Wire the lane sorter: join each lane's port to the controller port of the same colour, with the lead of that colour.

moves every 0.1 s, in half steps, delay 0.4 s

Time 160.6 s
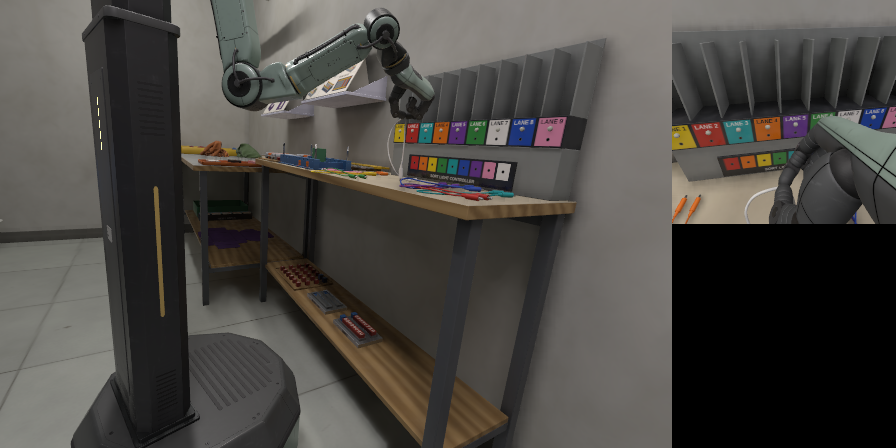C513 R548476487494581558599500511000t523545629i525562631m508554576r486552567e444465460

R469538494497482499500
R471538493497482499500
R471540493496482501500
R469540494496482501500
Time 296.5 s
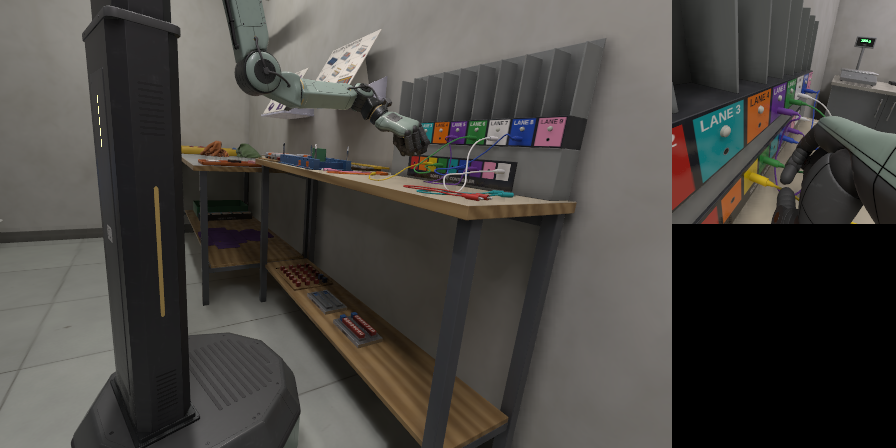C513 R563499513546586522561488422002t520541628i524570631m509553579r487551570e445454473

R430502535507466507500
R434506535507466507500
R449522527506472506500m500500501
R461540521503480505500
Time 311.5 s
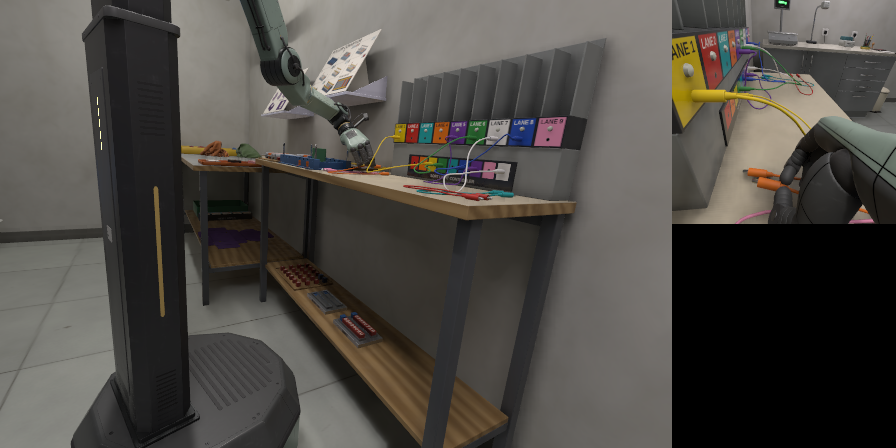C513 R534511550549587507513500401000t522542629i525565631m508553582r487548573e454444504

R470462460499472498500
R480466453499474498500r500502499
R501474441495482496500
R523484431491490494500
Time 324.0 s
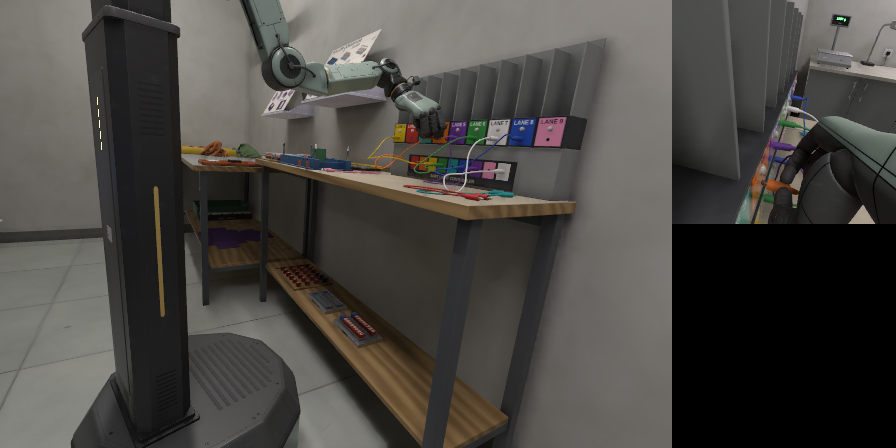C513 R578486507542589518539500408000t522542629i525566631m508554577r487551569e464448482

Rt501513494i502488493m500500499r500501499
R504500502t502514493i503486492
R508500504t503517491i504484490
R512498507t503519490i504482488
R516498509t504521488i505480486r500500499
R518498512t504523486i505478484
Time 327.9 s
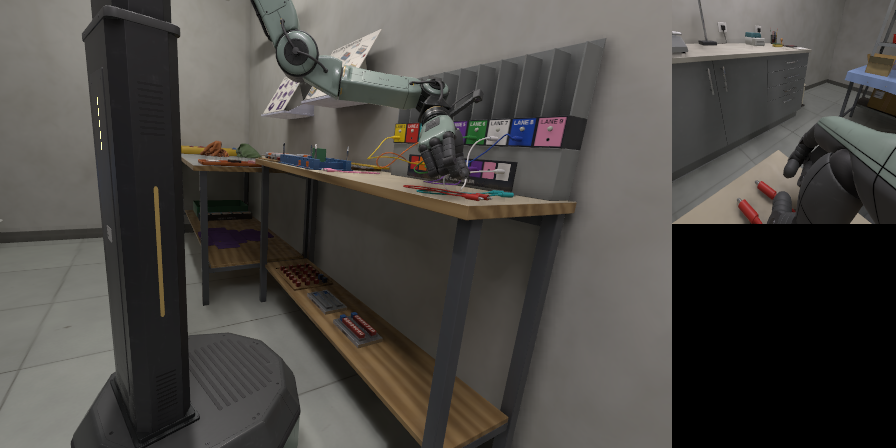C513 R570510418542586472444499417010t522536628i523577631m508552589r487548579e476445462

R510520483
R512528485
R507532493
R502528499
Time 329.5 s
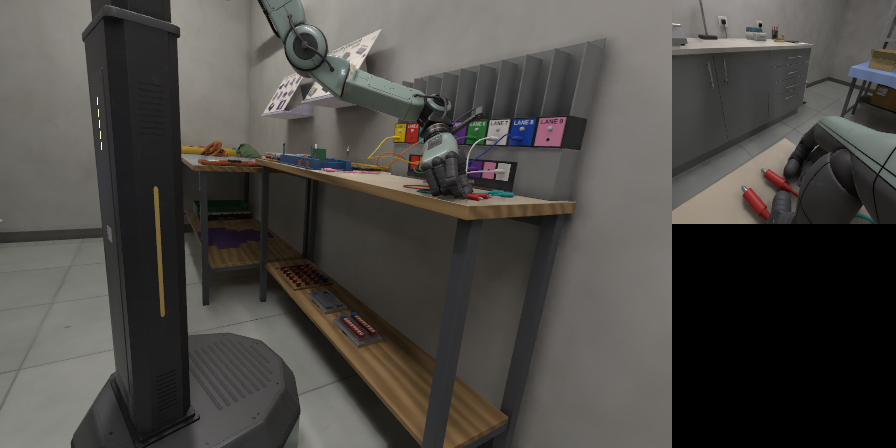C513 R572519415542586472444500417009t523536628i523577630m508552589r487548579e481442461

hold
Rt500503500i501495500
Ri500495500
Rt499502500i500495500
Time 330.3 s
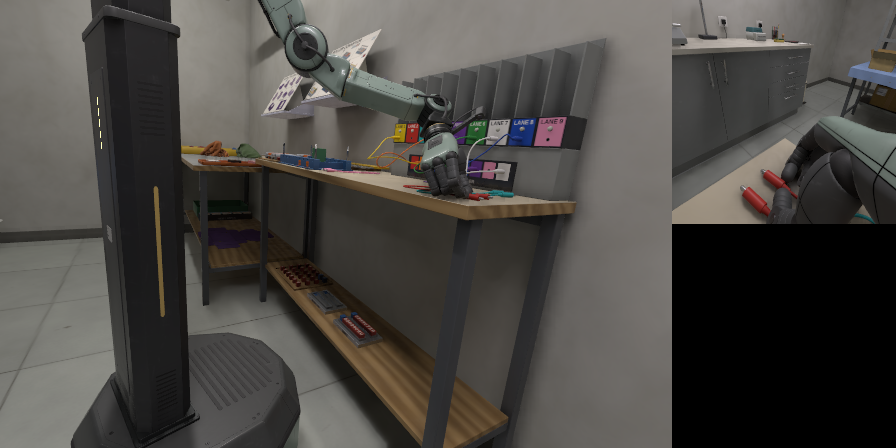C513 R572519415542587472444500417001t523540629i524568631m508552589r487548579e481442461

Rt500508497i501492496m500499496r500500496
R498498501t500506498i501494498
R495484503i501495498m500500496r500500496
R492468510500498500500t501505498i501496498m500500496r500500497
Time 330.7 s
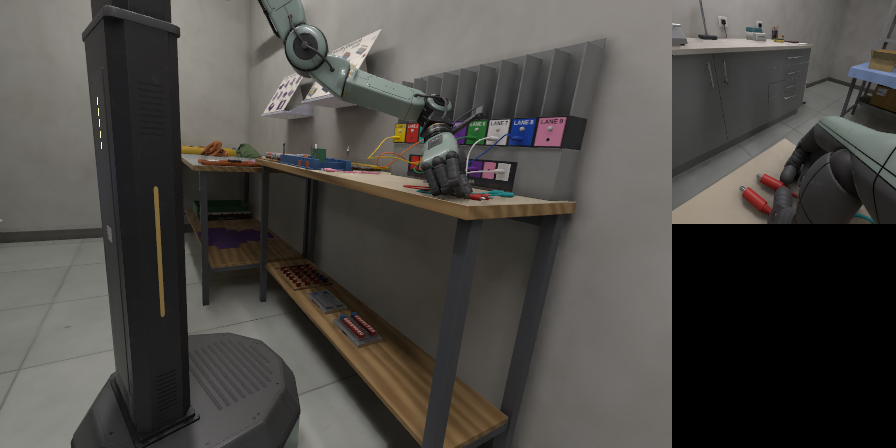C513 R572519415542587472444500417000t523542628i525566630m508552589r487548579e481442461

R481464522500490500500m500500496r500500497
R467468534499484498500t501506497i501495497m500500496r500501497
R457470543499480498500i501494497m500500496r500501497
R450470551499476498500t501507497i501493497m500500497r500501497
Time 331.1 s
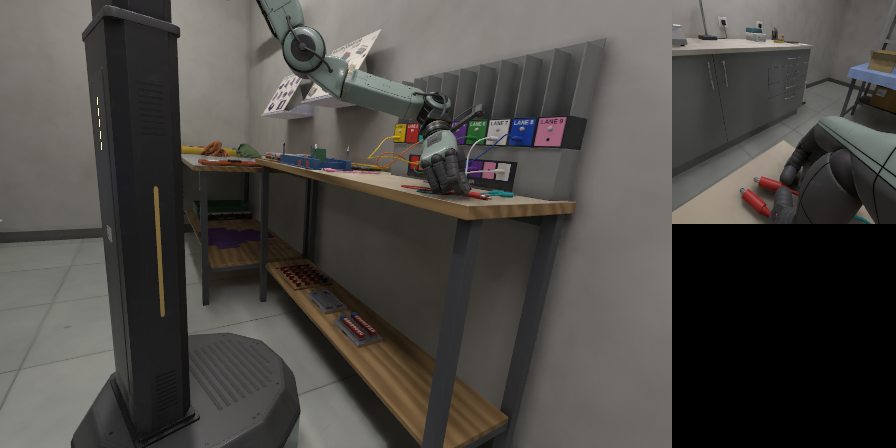C513 R571515416542587472445500417000t522542629i525565631m508552584r487549574e478444462

R447472557498474497500t500508496i501493496m500501497r500501497
R445476566499474498500t501509496i502492496
R443482577500476500500t501510495i502492495m500501498r500501498
R442488582500478500500m500502499r499502499
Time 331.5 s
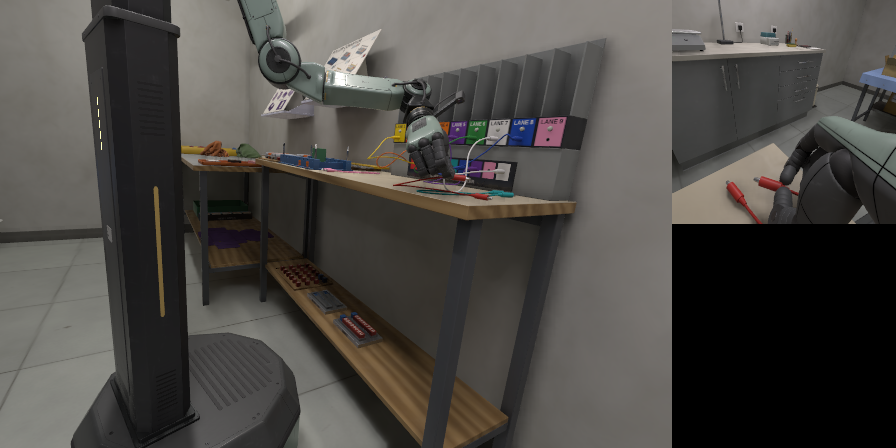C513 R562508425546586479458500409000t522542629i525565631m508552579r487550570e460452464

R443494584500478500500
R444494586500476500500
R444494586500476500500
R443494584502476499500
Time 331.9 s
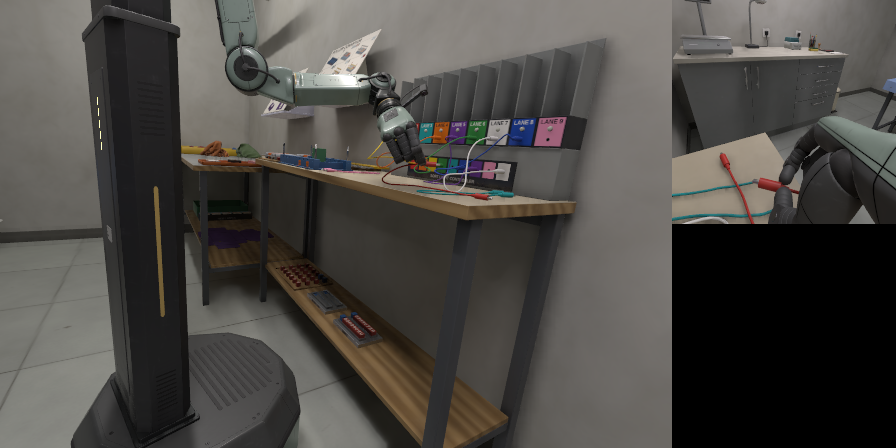C513 R550503442550586487475500403000t522542629i526565631m508553576r486551567e441456465

R444494586503476501500
R446494587501478502500
R449496590501480502500
R451496588503480501500
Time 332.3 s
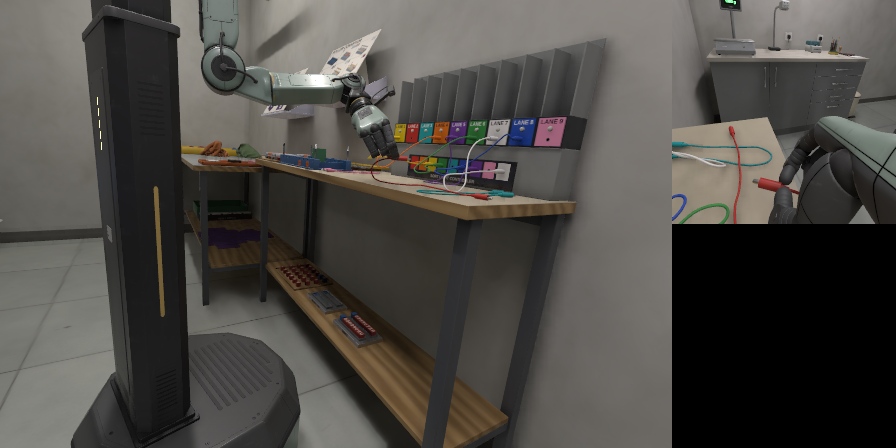C513 R537502461552585495493499400000t522542629i526565631m508554576r486552567e427456462

R452494590503480501500
R452494590501480502500
R453496592501480502500
R453496592503480501500
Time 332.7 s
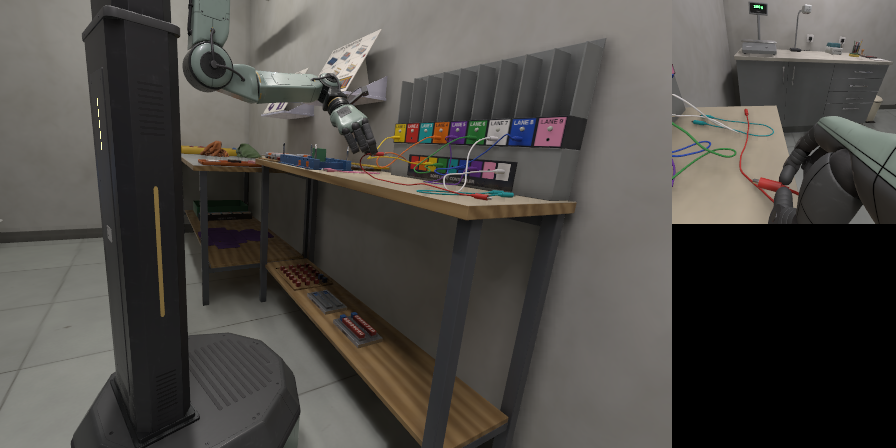C513 R525500481552586504508499400000t522542629i526565631m508554576r486552567e422456457

R452496590501480502500
R454494586501480502500
R460494580501482502500
R468496567501486502500
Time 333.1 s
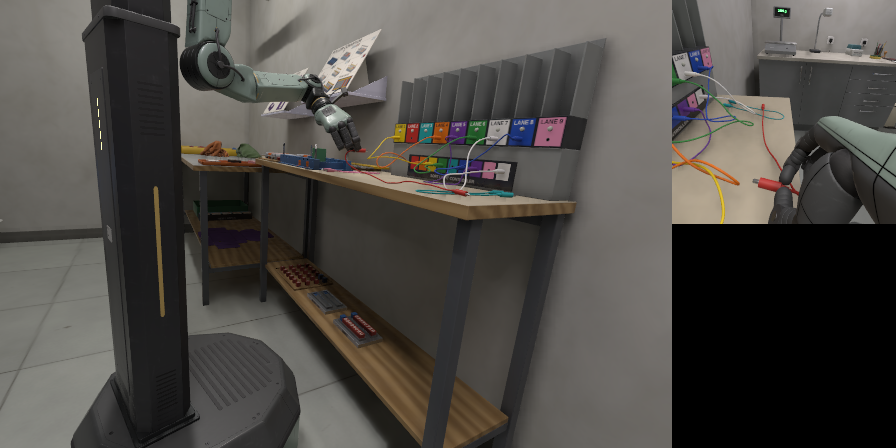C513 R515499502551585511523499403000t522542629i526565631m508554576r486552567e424456455

R476498550501488502500
R487500528
R496500508t502509496
Rt502506497i500495497m500500499
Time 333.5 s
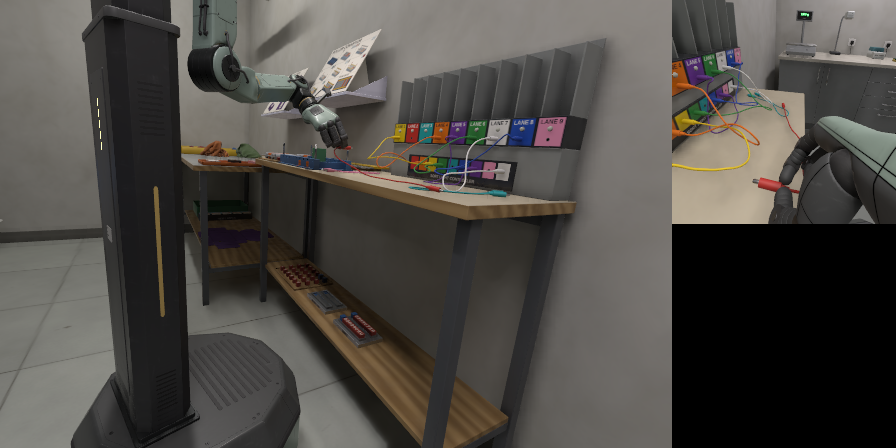C513 R506498519549586517535499406000t522542629i526565631m508554576r486552567e427456459

Rt502505498i500496498m500499500r500499500
Rt501505498m500499501r500499501
hold
Rm500500501
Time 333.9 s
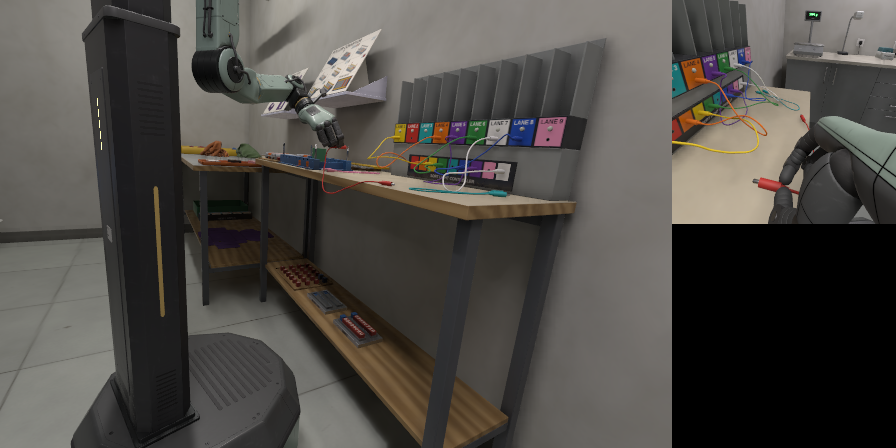C513 R504498522548586519538499407000t522542629i525565631m508555576r486552567e428456460

hold
hold
hold
Rt500503499i501497499m500500501r501500501
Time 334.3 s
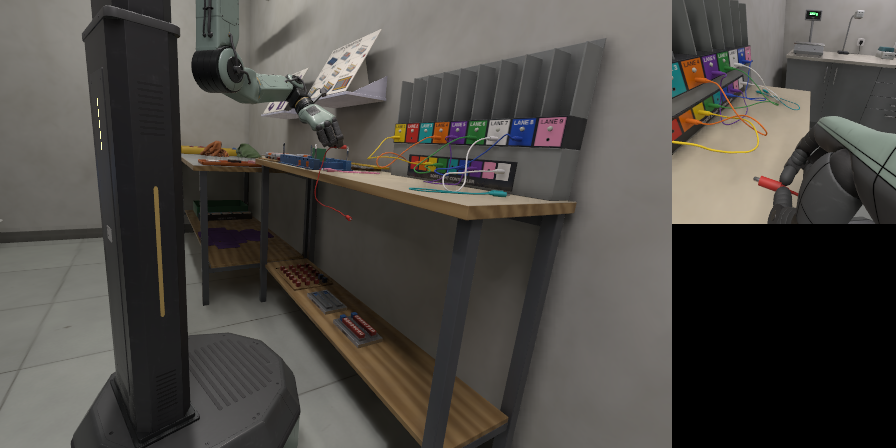C513 R504498522548586519538499407000t523542629i525565631m508554577r486551568e428456460

Rt500503499i501497499m499500500
Rt500504498i501496498m500500499r500500499
Rt500505498i500495498
Rt500506497i500494497
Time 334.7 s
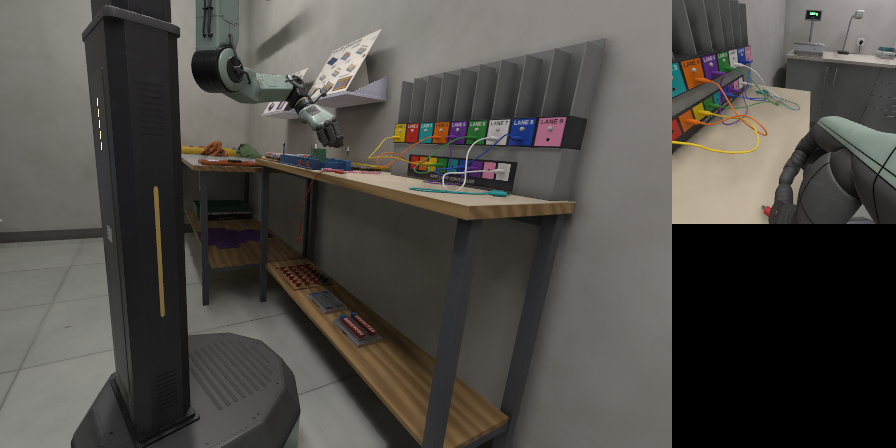C513 R504498522548586519538499407000t523546628i526562630m508554577r486551568e428456460

Rt501507497i501494497
Rt501505498i501496498m500501498r500501498
Rt500502500i500499500m500501499r500501499
Rt500501500i500500499m500500502r500500502
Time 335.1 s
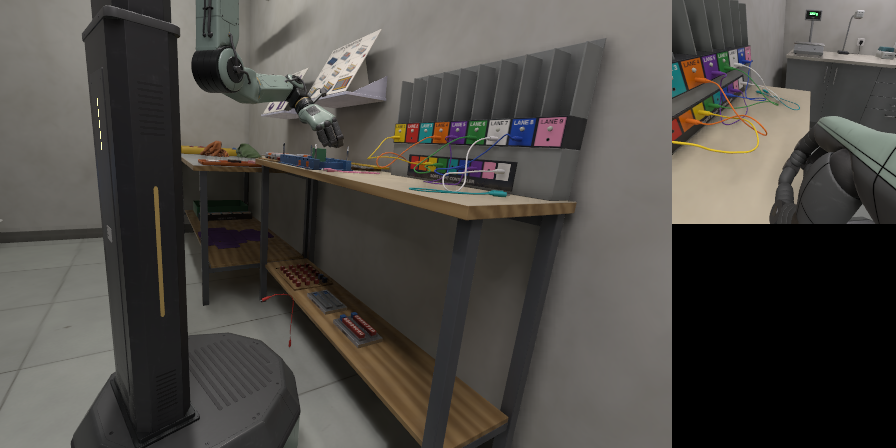C513 R504498522548586519538499407000t523546628i525561630m508554576r486551568e428456460

Rm500499505r500498504
Ri500499499m500499505r500498505
Rm500499504
B498500500
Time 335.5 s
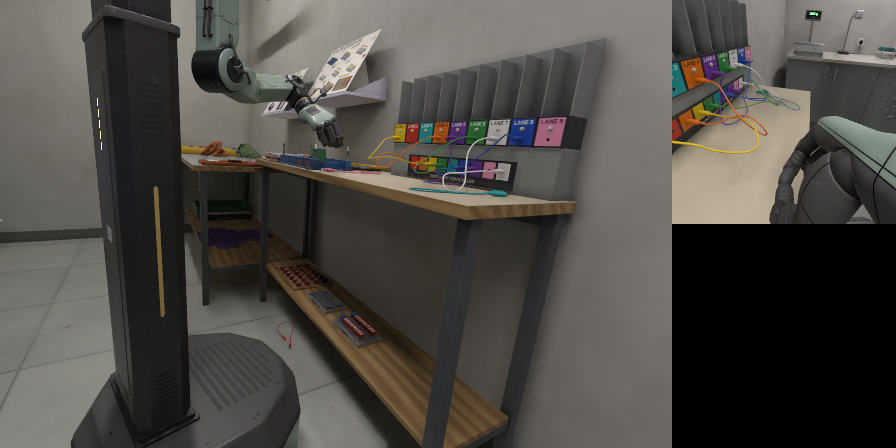C513 R504498522548586519538499407000t523546628i525562630m508554576r486552567e428456460

Rr500500501 B500500500
hold
hold
hold
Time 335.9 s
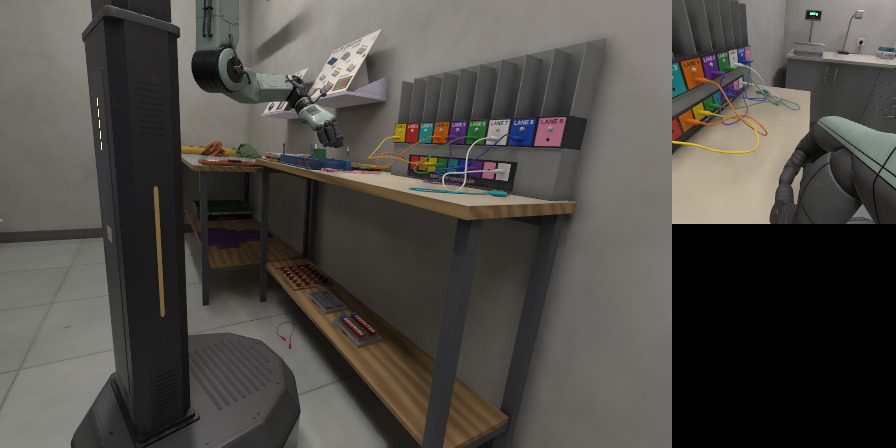C513 R504498522548586519538499407000t523546628i525562630m508553581r486550572e428456459

hold
Rt500502499m500500501
hold
hold
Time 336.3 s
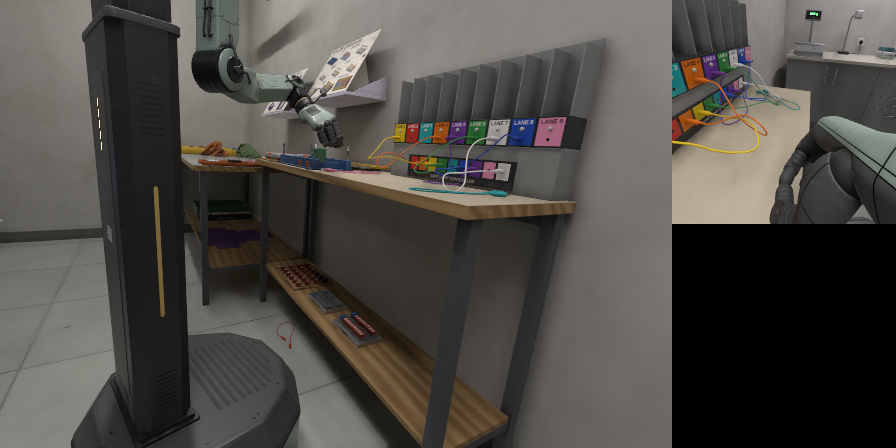C513 R504498522548586519538499407000t523546628i525562630m508553581r486550572e428456460

hold
hold
hold
hold
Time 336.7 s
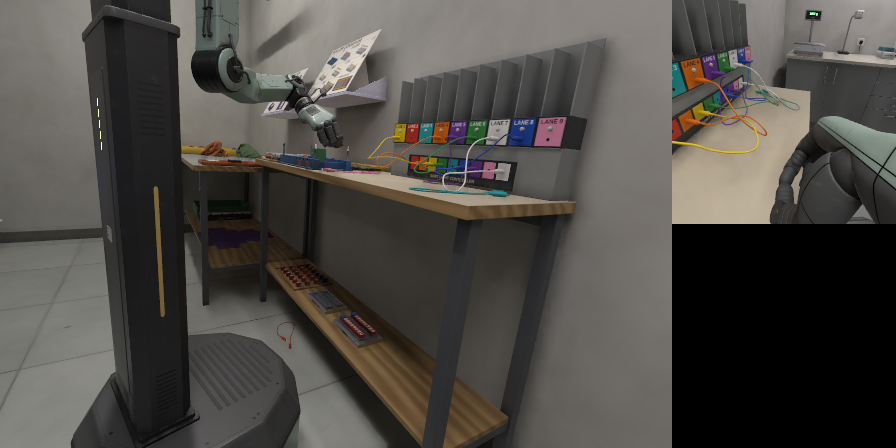C513 R504498522548586519538499407000t522546628i525562630m508553582r486550572e428456460

hold
hold
hold
hold
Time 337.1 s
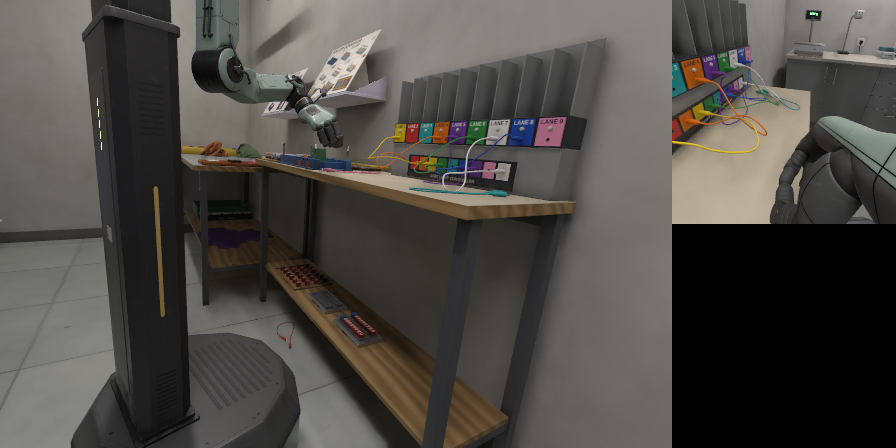C513 R504498522548586519538499407000t522546628i525562630m508553582r486550572e428456460

B497500500
B488500500
B476500500
B465500500
B457500500
B451500500
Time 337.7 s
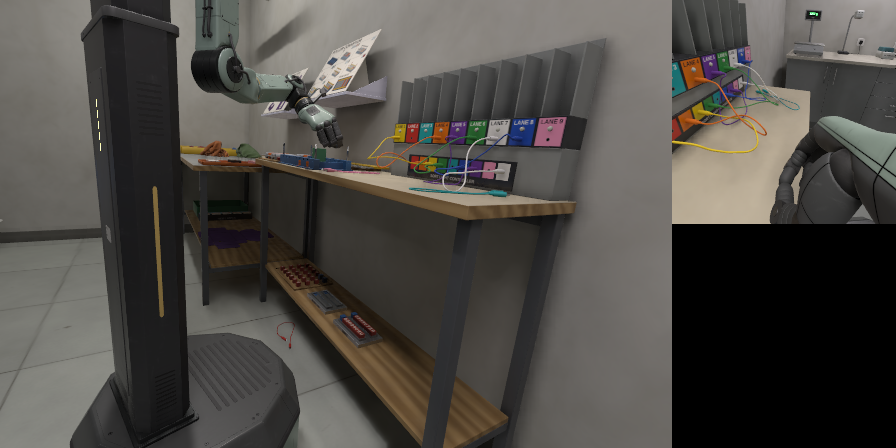C513 R503498521547586519538499407000t522546628i525562630m508553582r486550572e426456458

B447500500
B445500500
B447500500
B451500500
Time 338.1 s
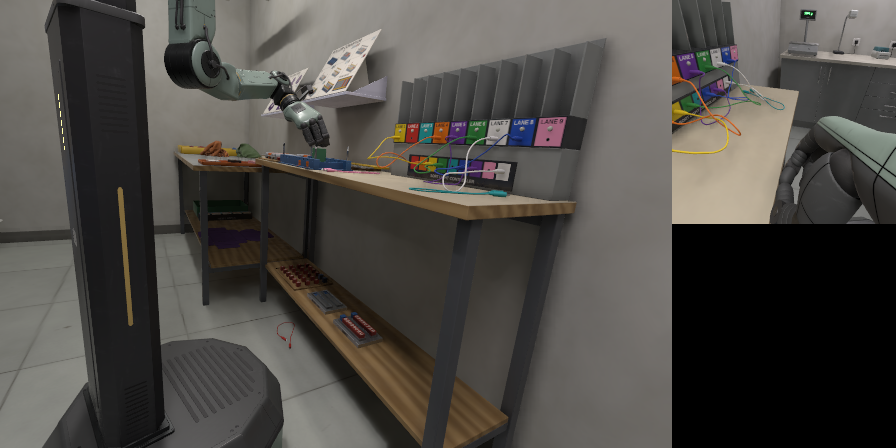C513 R489497508548586519538499407000t522546628i525562630m508553582r486550572e413456445

B458500500
B466500500
B477500500
B489500500
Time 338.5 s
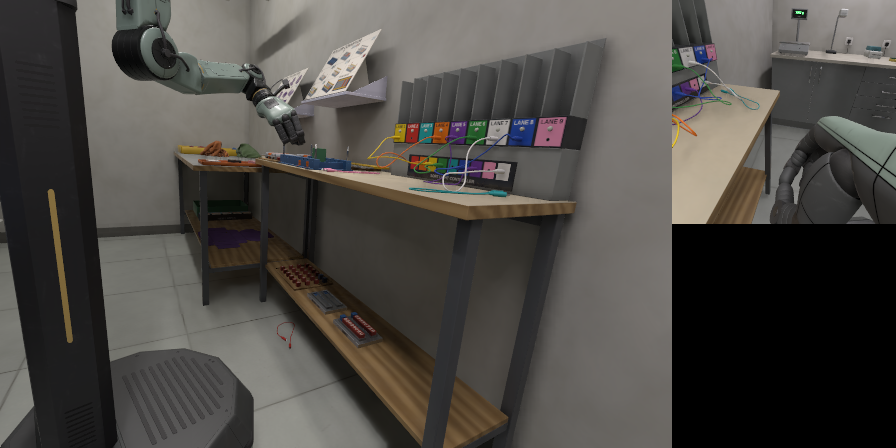C513 R471497491548586519538500407000t522546628i525562630m508553582r486550572e396456429

hold
hold
R497504517500486500500r500500501 B500500500
R487506528500470500500t500498500i500503500m500500502r500499502
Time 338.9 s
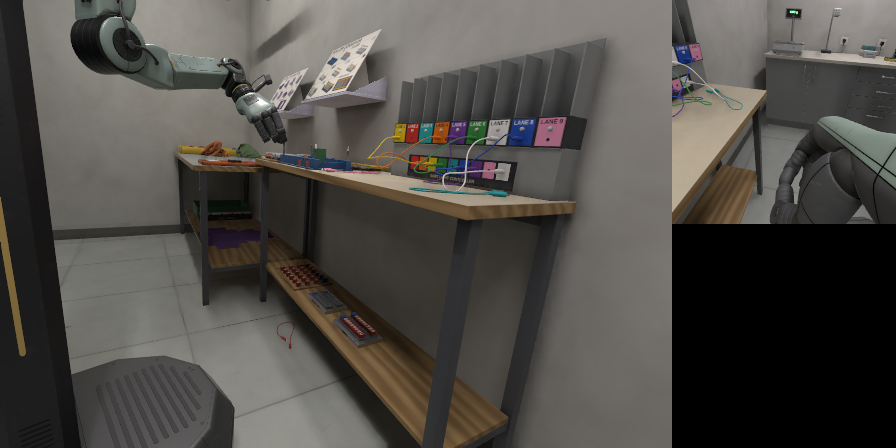C513 R463497484548586519538500407000t522546628i525562630m508553582r486550572e388456421

R482506531500466500500t500493501i499510500m500499504r500499505
R484506533500464500500t500490501i498514500m500498505r500499506
R487506535500464500500m499499504
R490508536501466502500m499501504
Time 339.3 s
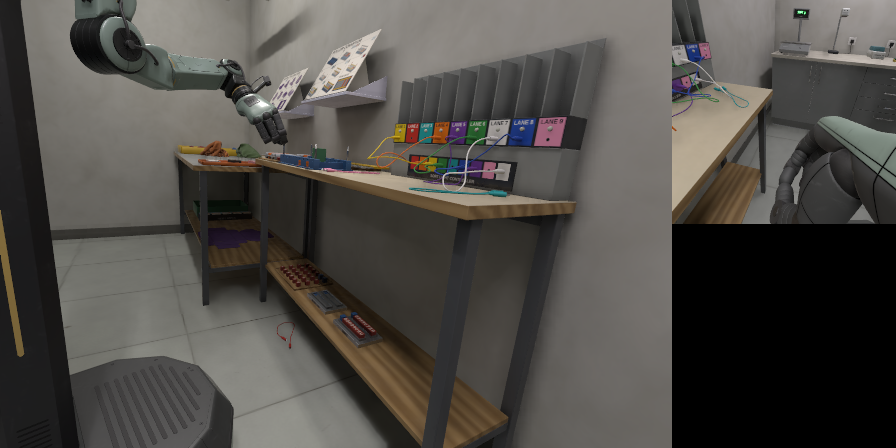C513 R463499488545586524548499412000t522546628i525563630m509553583r486550573e388456419

R488508532501466502500t500498500m500501502
R485506532500464500500m500501501
R486506533500464500500
R487508535500466500500
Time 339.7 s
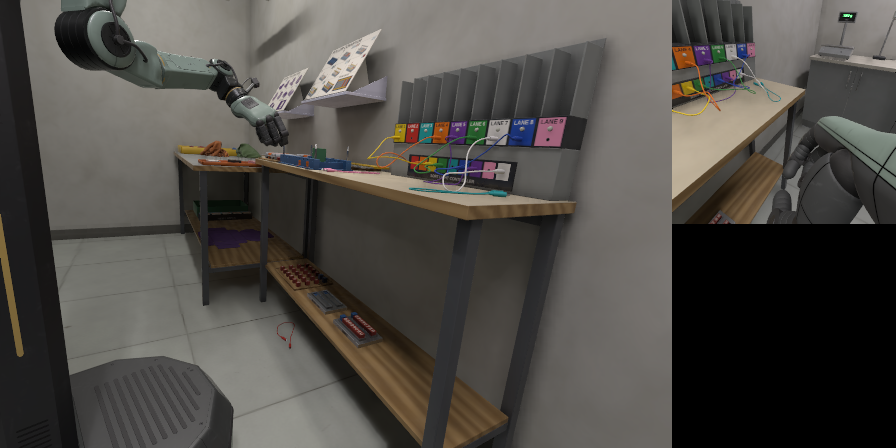C513 R459500496537586535569499428008t522537629i523577630m508551588r486549579e386456414

R487506535501466502500
R487506535501466502500
R488506532500466500500
R488508532500466500500
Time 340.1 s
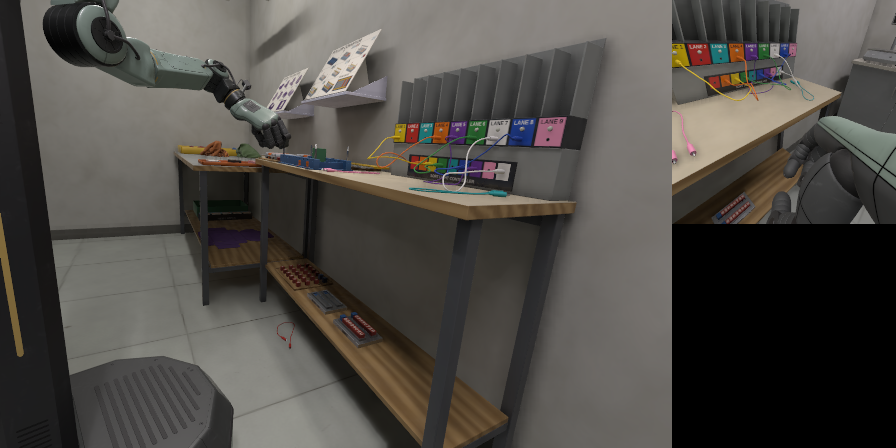C513 R456502504526587543586499449010t522536629i523577630m508552589r486549579e385455411

R488508532501466502500
R488508532501468502500
R492504520500480500500
R499500506
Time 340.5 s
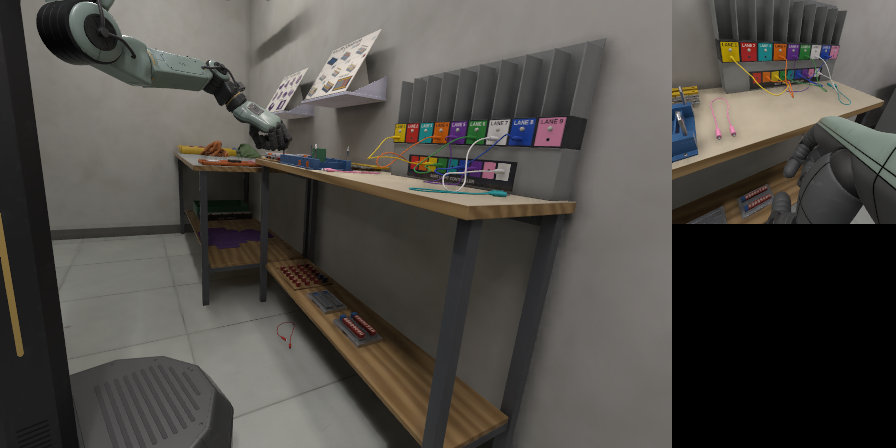C513 R453503512513587548597499474010t522536629i523577630m508552589r486549579e384455409

hold
hold
R470500513497492499500
R440502529494484499500
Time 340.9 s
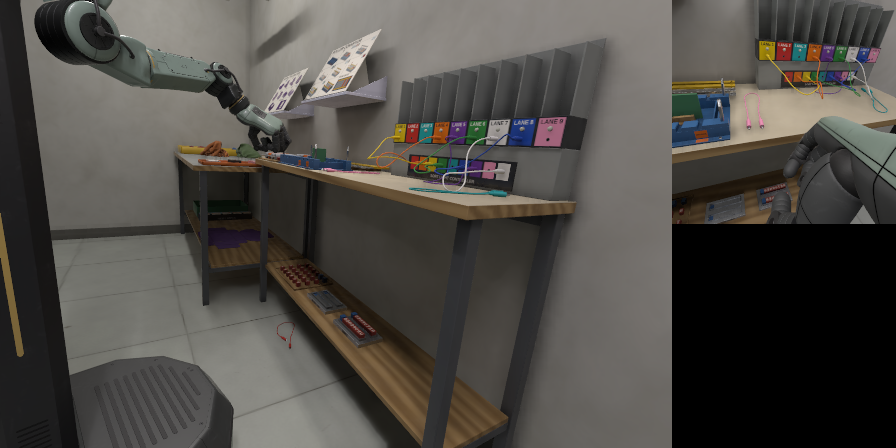C513 R451504517505587549599500489010t522536629i523577630m508552589r486549579e383455409

R419502538492480498500
R408502543490476499500
R405504545490474499500
R405504545490474499500
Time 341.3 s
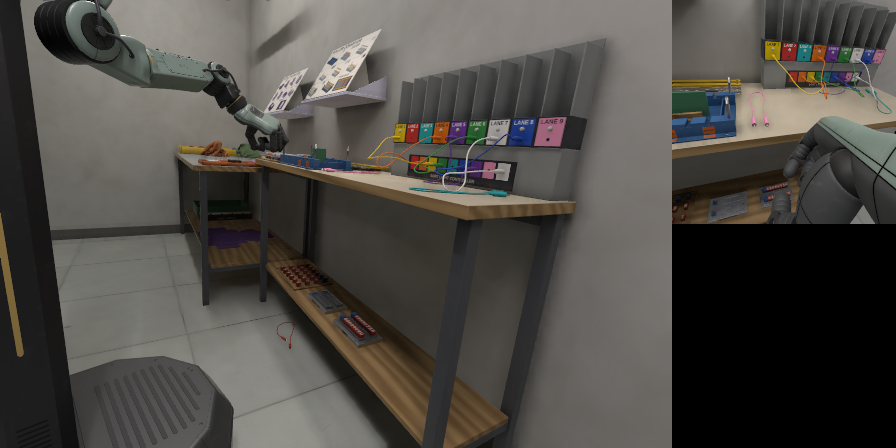C513 R444504520503588547600499495010t522536629i523577630m508552589r486549579e384455408

R405502545490474499500
R402504544488474501500
R403504546488474501500
R405504545488474501500
